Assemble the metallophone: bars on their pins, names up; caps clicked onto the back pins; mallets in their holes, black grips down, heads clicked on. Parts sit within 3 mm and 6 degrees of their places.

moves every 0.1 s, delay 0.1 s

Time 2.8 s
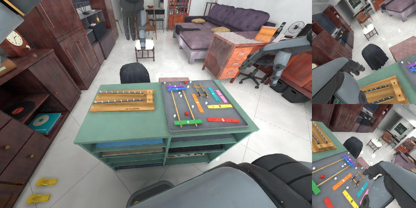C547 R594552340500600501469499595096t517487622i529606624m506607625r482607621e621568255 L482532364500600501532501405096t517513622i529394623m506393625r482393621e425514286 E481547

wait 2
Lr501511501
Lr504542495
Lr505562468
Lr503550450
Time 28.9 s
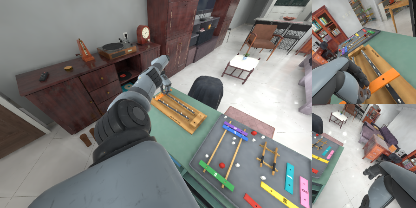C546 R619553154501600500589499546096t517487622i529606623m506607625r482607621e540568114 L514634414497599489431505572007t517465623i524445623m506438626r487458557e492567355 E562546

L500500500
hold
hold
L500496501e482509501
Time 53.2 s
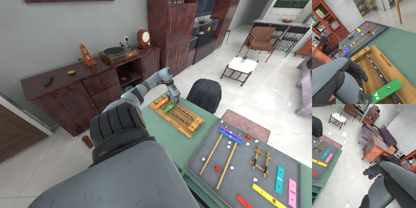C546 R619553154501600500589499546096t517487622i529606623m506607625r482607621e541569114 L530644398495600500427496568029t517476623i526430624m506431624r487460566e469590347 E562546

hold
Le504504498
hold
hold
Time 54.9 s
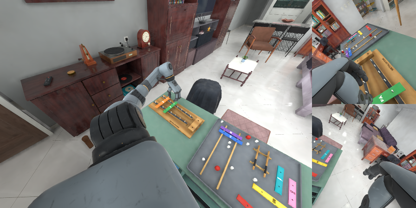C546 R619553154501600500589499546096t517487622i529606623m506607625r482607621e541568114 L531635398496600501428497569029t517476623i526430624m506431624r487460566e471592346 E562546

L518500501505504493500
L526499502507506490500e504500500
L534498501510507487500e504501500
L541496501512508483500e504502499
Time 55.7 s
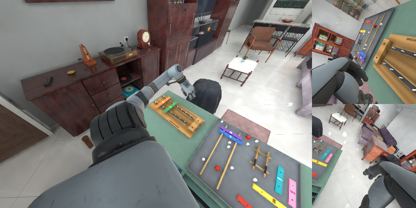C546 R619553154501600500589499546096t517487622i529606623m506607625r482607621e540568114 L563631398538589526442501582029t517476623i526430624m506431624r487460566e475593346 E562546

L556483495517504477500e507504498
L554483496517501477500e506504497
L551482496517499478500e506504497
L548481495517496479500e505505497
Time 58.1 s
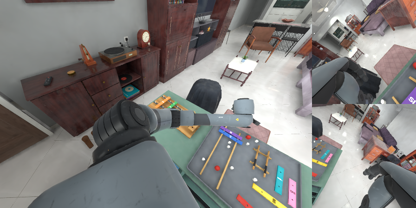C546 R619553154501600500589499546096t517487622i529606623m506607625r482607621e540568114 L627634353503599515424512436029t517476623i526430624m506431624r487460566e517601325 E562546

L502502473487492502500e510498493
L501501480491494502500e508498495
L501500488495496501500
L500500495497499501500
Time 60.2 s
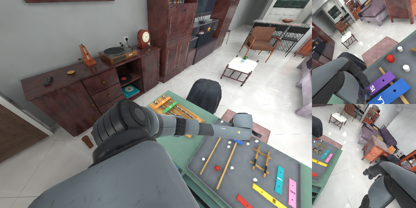C546 R619553154501600500589499546096t517487622i529606623m506607625r482607621e540568114 L628657343500600500431500428003t517465623i524446625m506446624r487460566e520604317 E562546

hold
Lt500496500
L499500501500501500500t500496500
L497500503500503500500
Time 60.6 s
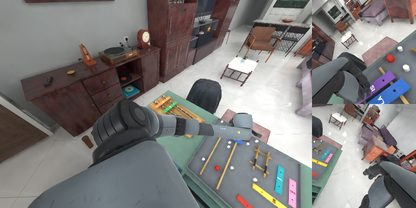C546 R619553154501600500589499546096t517487622i529606623m506607625r482607621e540568114 L628657343500600500430500428000t517462623i524448625m506449624r487460566e520604317 E562546

L495500506500506500500t500499500i500502500
L493500508500509499500t500496499i500504499m500503499r500500499
L490500510500512499500t501492497i500506497m500504498r500500497
L488499512500514500500t501490496i500506497m500504498
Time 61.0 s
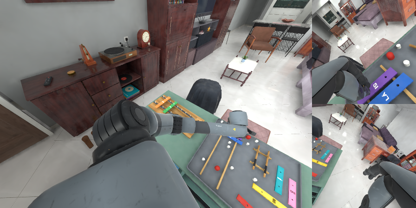C546 R619553154501600500589499546096t517487622i529606623m506607625r482607621e540568114 L625657345500600500423500436000t517460623i524449625m506450624r487460566e517604320 E562546

L487499514500516500500t500497499i500502499m500501500r500500497e482497519
L487499515500517500500r500500497e481495521
L486500515500517500500e483494519
L487500515499517500500r500499498e485493516
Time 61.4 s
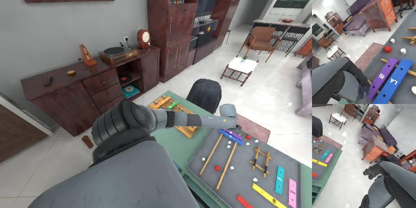C546 R619553154501600500589499546096t517487622i529606623m506607625r482607621e540568114 L620656351500600501410501457000t516460623i524448625m506451624r487460562e509604328 E562546

L488500514499515500500t501497499m500500499r500499500
L489502511500513500500
L492506508500510500500
L496512505500505500500m500501500
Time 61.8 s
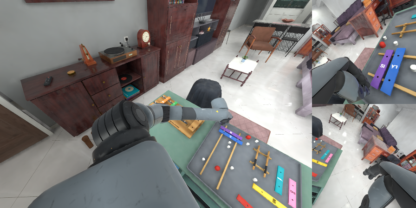C546 R619553154501600500589499546096t517487622i529606623m506607625r482607621e541568114 L614658357500600501402500479000t517460623i524448625m506450624r487459561e503601334 E562546

L499514502499502500500
L500512500
L500508500500500500500
hold
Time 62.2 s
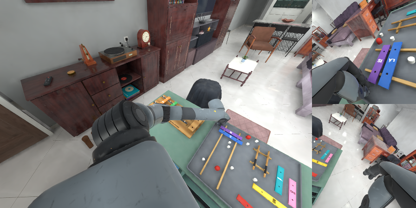C546 R619553154501600500589499546096t517487622i529606623m506607625r482607621e540568114 L614663358500600500402500481000t517460623i524448625m506450624r487459561e504601333 E562546

hold
L500500499
L502500498
L505499497
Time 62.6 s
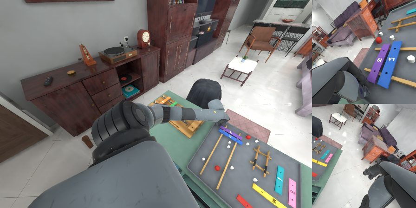C546 R619553154501600500589499546096t517487622i529606623m506607625r482607621e541568114 L614663358500600500402500481000t517460623i524449625m506450624r487459561e504601333 E562546

L508499497
L509500498
L509500500
L509500501
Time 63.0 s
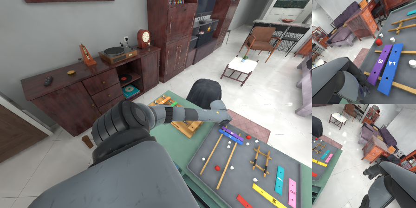C546 R619553154501600500589499546096t517487622i529606623m506607625r482607621e540568114 L618663357500600500402500481000t517460623i524449625m506450624r487459561e508600332 E562546

L509500500
L509499500
L509499501
L510499501
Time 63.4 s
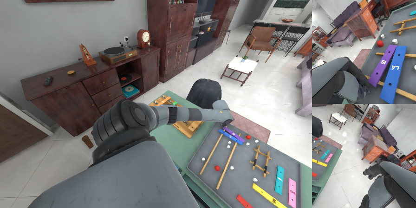C546 R619553154501600500589499546096t517487622i529606623m506607625r482607621e540568114 L622663357500600500402500481000t517460623i524449625m506450624r487459561e513599330 E562546

L509501500
L509500501
L509500501
L509499501
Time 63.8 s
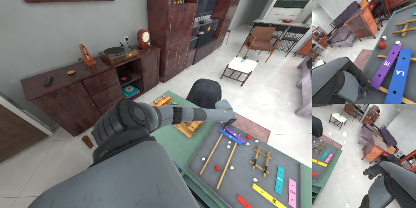C546 R619553154501600500589499546096t517487622i529606623m506607625r482607621e540568114 L626663357500600500402500480000t517460623i524449624m506450624r487459561e517597329 E562546

L508500501
L508500501
hold
hold
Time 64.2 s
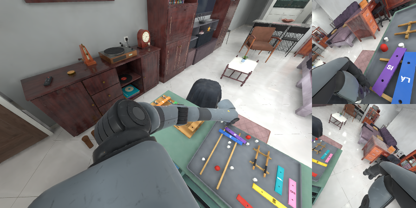C546 R619553154501600500589499546096t517487622i529606623m506607625r482607621e540568114 L629663358500600500402500481000t517460623i524449625m506450624r487459561e522595326 E562546

hold
hold
L499496501t500499500i500500499m500498500
L498491501t500507501i501492501m500490501r500501503
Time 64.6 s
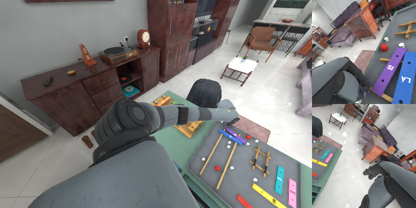C546 R619553154501600500589499546096t517487622i529606623m506607625r482607621e541568114 L629663358500600500402500481000t517460623i524449625m506450624r487459561e523594326 E562546

L499485499500498500500t500515501i501486502m500483501r500501505
L501483496500496500500t500517500i502482500m500481500r500501505
L504488489500492500500i501487499m500487500
L505496484500488500500r500500501
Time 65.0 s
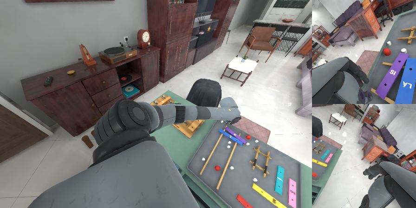C546 R619553154501600500589499546096t517487622i529606623m506607625r482607621e541568114 L629657357500600500403500476026t517475624i525433625m506432624r487460566e520595328 E562546

L506500480500485500500
L507500479500484501500i500499500
L507500480500485500500
L506500483500487500500
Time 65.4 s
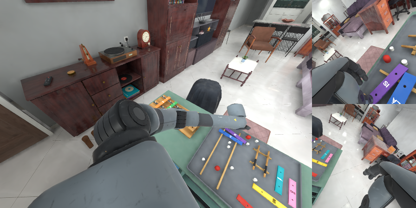C546 R619553154501600500589499546096t517487622i529606623m506607625r482607621e540568114 L632656348500600500411500455034t517478623i526428625m506428625r487460567e521598324 E562546

L504501486500489500500
L504500488501491500500
L502501491501494500500
L502500495500496500500
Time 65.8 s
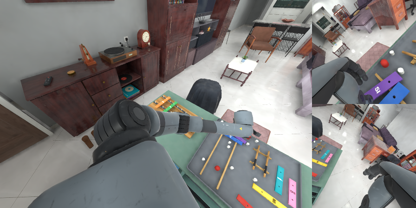C546 R619553154501600500589499546096t517487622i529606623m506607625r482607621e540568114 L634656342501600501419501441034t517478623i526428625m506428625r487460567e524600318 E562546

hold
hold
hold
L497503505500501500500t500506500i501494500m500494500
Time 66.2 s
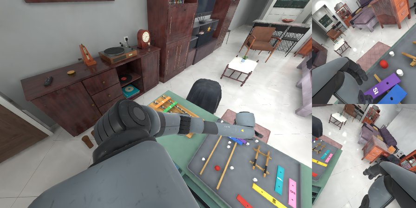C546 R619553154501600500589499546096t517487622i529606623m506607625r482607621e540568114 L634657341500600500420500439034t517478623i526428625m506428625r487460567e524600317 E562546

L495507510500502500500
L493510514500503500500m500496500
L494510514500503500500
L495509509
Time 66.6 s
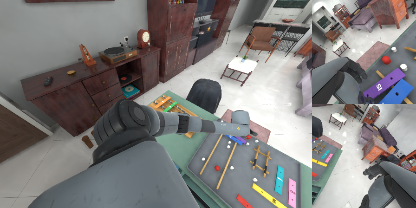C546 R619553154501600500589499546096t517487622i529606623m506607625r482607621e540568114 L632660346500600500418500442045t516484623i526422625m506423625r487460567e523600319 E562546

L498507503
L500507500
L500507499
L498506499
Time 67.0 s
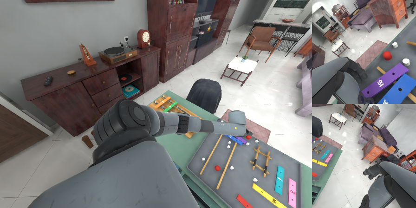C546 R619553154501600500589499546096t517487622i529606623m506607625r482607621e540568114 L631663347500600500418500443045t516484623i526422625m506423625r487460567e523601318 E562546

L496504497
L494501496
L494500496
L496499498
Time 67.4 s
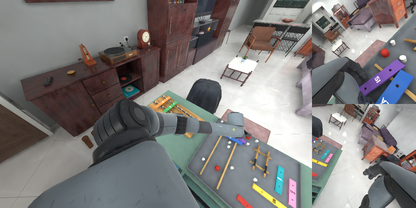C546 R619553154501600500589499546096t517487622i529606623m506607625r482607621e540568114 L629664346500600500418500443045t516484623i526422625m506423625r487460567e521602318 E562546

L499498500
L501491500e499497506
L503485497
L505485491
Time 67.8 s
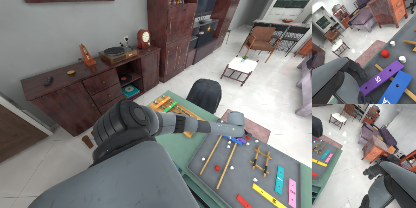C546 R619553154501600500589499546096t517487622i529606623m506607625r482607621e540568114 L629662345500600501418500443045t516484623i526422625m506423625r487460567e520602320 E562546

L508487485
L509490485
L507494489
L503497494
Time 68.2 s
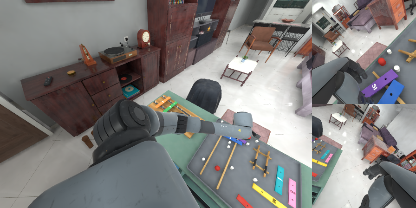C546 R619553154501600500589499546096t517487622i529606623m506607625r482607621e540568114 L633657340500600500418500443045t516484623i526422625m506423625r487460567e522601319 E562546

hold
hold
hold
L501505502t500496500i500503500m500503500
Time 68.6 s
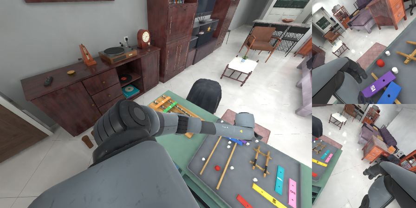C546 R619552154501600500589499546096t517487622i529606623m506607625r482607621e541568114 L633656339500600500418500443045t516484623i526422625m506423625r487460567e522601318 E562546

L501510503t500494500i500505500m500505500
L501514503m500505500
L501516503t500496500i500505500m500505500
L501513501i500501500m500501500
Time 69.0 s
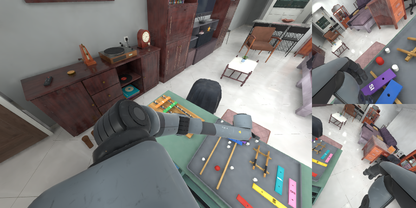C546 R619553154501600500589499546096t517487622i529606623m506607625r482607621e540568114 L633662340500600500418500443034t517478623i526428625m506428625r487460567e524601317 E562546

L500509500t501494499i500503500m500503499r500499498
Lt500501500i500500501m500501500r500499500
L500501500t500498500i500502500m500503500r500500499
Lt500501501i500501500m500500501r500501501
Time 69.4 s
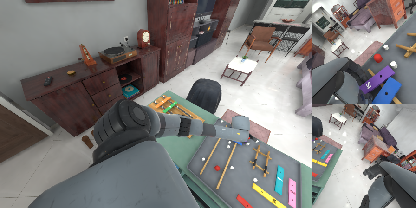C546 R619553154501600500589499546096t517487622i529606623m506607625r482607621e541568114 L633664340500600500418500443029t517476624i526430625m506431625r487460566e525601316 E562546

Lm500499500
Lt500499500i500503500m500503500r500500501
Lt500494500i499506500m500505500
Lm500505500
Lt500498500i499506500
Lt500496499i500503499m500502499
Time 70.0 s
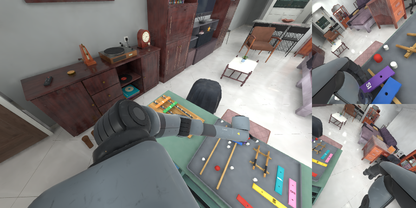C546 R619553154501600500589499546096t517487622i529606623m506607625r482607621e540568114 L633664340500600500418500443023t517474624i525434625m506434625r487460567e525601316 E562546

Lt501489497i500505498m500505498r500500497
Lt502483495i500507497m500507497
Lr500500497
Lt502484496i499509498m500508497r500500497
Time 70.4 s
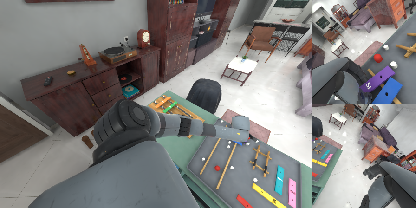C546 R619553154501600500589499546096t517487622i529606623m506607625r482607621e540568114 L633664340500600500418500443021t517473624i525435625m506435625r487460565e524601316 E562546

Lr500500497
Lr500500497
Lr500500497
L500499500
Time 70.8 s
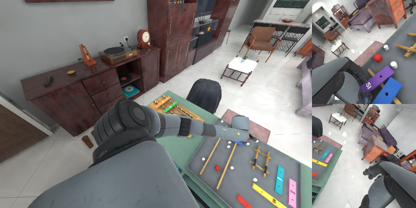C546 R619553154501600500589499546096t517487622i529606623m506607625r482607621e540568114 L633664340500600500418500443021t517473624i525435625m506435624r487460560e525601316 E562546

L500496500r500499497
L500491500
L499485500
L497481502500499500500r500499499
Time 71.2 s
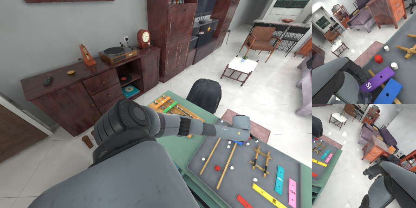C546 R619553154501600500589499546096t517487622i529606623m506607625r482607621e540568114 L633663340500600500418500443021t517473624i525435625m506435624r487459557e524601316 E562546

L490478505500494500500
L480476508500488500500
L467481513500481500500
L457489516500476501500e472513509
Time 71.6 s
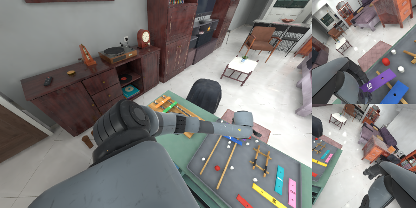C546 R619553154501600500589499546096t517487622i529606623m506607625r482607621e540568114 L629653342501600500424501435020t517472624i525436625m506435624r487458557e519603320 E562546

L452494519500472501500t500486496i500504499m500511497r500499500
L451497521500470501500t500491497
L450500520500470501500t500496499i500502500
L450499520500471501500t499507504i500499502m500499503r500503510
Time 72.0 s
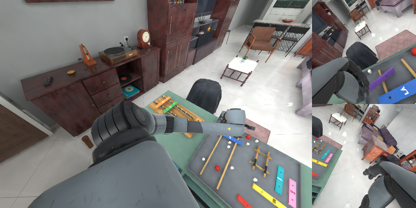C546 R619553154501600500589499546096t517487622i529606623m506607625r482607621e541568114 L609650350501600500455500411000t518457620i524444623m506444622r486457556e507609322 E562546

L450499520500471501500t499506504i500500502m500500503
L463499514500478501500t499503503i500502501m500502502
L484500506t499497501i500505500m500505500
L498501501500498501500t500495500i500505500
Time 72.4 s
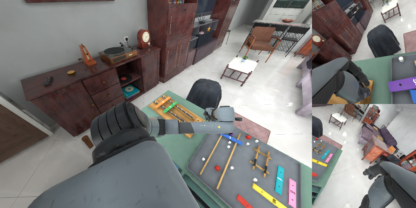C546 R619553154501600500589499546096t517487622i529606623m506607625r482607621e541568114 L590649358501600500493500400002t517462624i524444625m506445625r487460566e498614321 E562546

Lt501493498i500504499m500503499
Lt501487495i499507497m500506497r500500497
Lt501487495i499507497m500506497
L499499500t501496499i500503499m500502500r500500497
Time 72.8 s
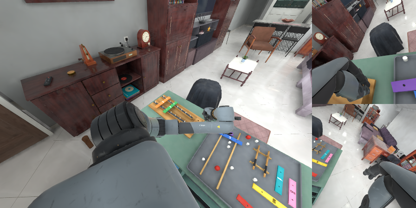C546 R619553154501600500589499546096t517487622i529606623m506607625r482607621e540568114 L589649358500600500495500400000t516457623i524448625m506450624r487460565e498614321 E562546

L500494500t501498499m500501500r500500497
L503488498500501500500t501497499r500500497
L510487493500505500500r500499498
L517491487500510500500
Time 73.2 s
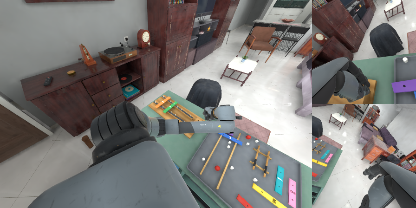C546 R619553154501600500589499546096t517487622i529606623m506607625r482607621e541568114 L590646358500600500494500400000t517458623i524447625m506450624r487460561e499613321 E562546

L525498481500514500500r500499500
L530505477500517500500
L532508475500518500500
L533508474500519499500
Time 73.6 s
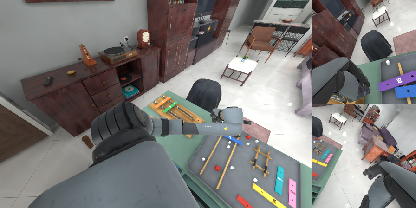C546 R619553154501600500589499546096t517487622i529606623m506607625r482607621e540568114 L601646349500600500471500404000t517458623i524447625m506450624r487459561e505611320 E562546

L533508474500519499500t500497499
L530509476499517499500i500502499e515493498
L525513480499514499500e512494498
L518517486500510499500
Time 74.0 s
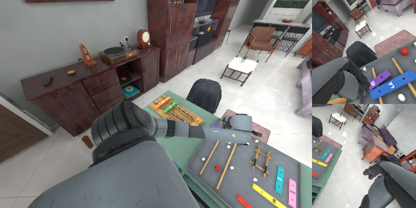C546 R619553154501600500589499546096t517487622i529606623m506607625r482607621e540568114 L614649339500600500449500414000t517459623i524447625m506450624r487459561e510610319 E562546

L510517492500506500500
L504513497t501496499i500503499
L500507500
hold
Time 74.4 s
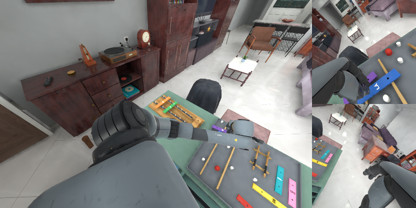C546 R619553154501600500589499546096t517487622i529606623m506607625r482607621e540568114 L619656335500600500440500420000t517459623i524447625m506450624r487459561e513609317 E562546

hold
L500500500
L499500500t500497499
L496500503
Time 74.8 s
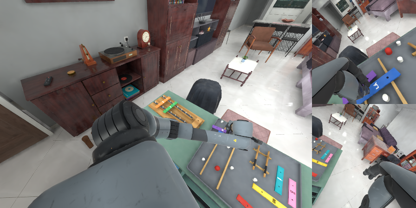C546 R619553154501600500589499546096t517487622i529606623m506607625r482607621e540568114 L619657335500600500441500420000t517458623i524447625m506450624r487459561e513609317 E562546

L490500508
L483500513
L478500516500501499500
L475502519
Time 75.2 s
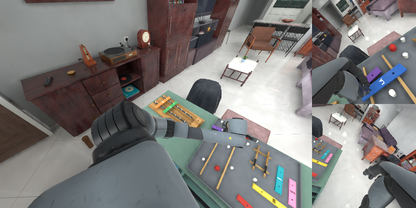C546 R619553154501600500589499546096t517487622i529606623m506607625r482607621e540568114 L612657340501600500440500420000t517459623i524447625m506450624r487459561e506611320 E562546

L475504519
L482508514
L491513506
L497514502
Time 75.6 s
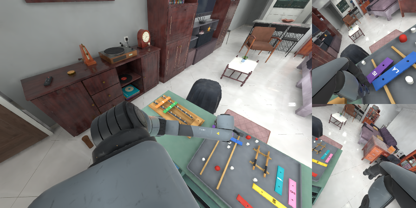C546 R619553154501600500589499546096t517487622i529606623m506607625r482607621e541568114 L605659346501600500440501420000t517459623i524447624m506450624r487459561e499612322 E562546

L500511500
L500506500t501496499
L500502500
hold
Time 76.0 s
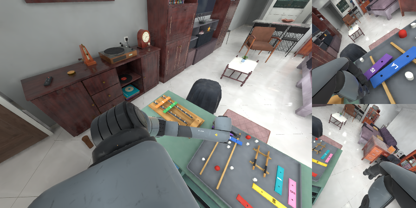C546 R619553154501600500589499546096t517487622i529606623m506607625r482607621e541568114 L605663346501600500440501420000t517459623i524447624m506450624r487459561e498613322 E562546

hold
L502501498
L505501495
L505500492t500497499e505499500
L504499491
